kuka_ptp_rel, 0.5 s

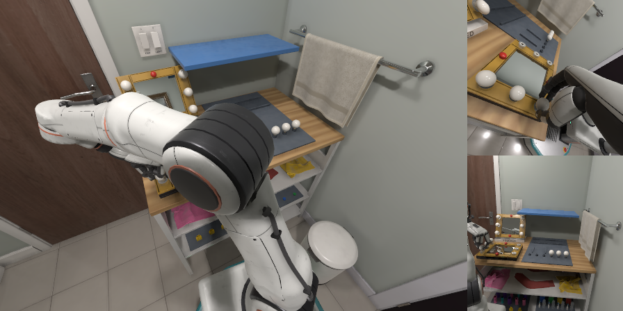R joints -41 17 91 -69 121 91, 491 227 86, 0 0 -100, 2 -100 0, 32, tips 21 39 176, 34 93 178, 9 92 177, -14 61 79, -31 60 72. Torso joints 335. Base. Head -20 45. Camera 18 131 584, 67 -24 -71, -34 -94 0

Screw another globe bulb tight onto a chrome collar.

PTP_REL {A1 0.13, A2 0.15, A3 -0.26, A4 0.08, A5 0.52, A6 0.63}
GRIP(48.7)
SET_thumb({thumb_x -0.5, thumb_y -10.0, thumb_z 0.4})
SET_index({index_x 0.2, index_y 7.0, index_z 0.1})
SET_middle({middle_x 0.0, middle_y 8.0, middle_z 1.4})
SET_ring({ring_x 0.2, ring_y -2.3, ring_z 5.5})
SET_little({little_x -0.5, little_y -2.0, little_z 4.9})
